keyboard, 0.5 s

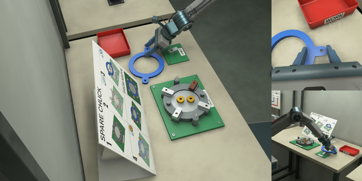R -2 919 1009, -69 73 5, 7 0 100, 54. Base. Camera 938, -5 77 64, 100 6 0

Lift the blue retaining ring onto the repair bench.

> f1 s1 x10
